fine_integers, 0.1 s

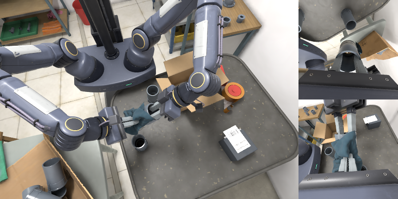R 460 72 323, -20 69 -69, 98 14 -14, 3. L 448 141 327, -1 -69 -72, 89 -34 31, 34. Base. Camera 630 118 867, -40 4 -91, 22 97 -5
45966,7172,32278,-16266,-17667,-5335,303,44828,14103,32667,20933,12578,-5212,3432,0,0,0

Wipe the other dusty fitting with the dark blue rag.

45542,7364,32115,-16598,-17629,-5777,0,45025,13864,32978,17448,17845,-7488,5177,-2,-4,1
